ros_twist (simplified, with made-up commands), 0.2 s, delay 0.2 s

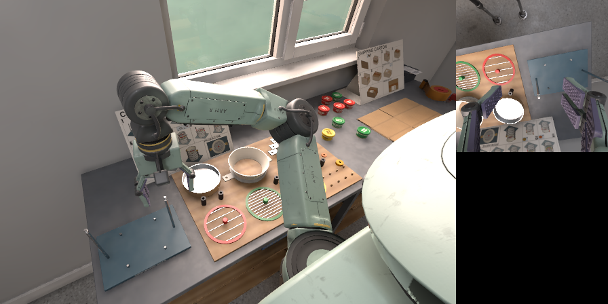R 537 171 297, 0 0 -100, 19 98 0, 91. Base. Camera 180 211 736, 64 -35 -69, -48 -88 0

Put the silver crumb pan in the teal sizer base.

twist: {linear: {x: 0.107, y: -0.137, z: -0.154}, angular: {x: 0.00, y: 0.01, z: -0.55}}
gripper: {position: 0.032}
cmd_vel: {linear: {x: 0.000, y: 0.000}, angular: {z: 0.00}}
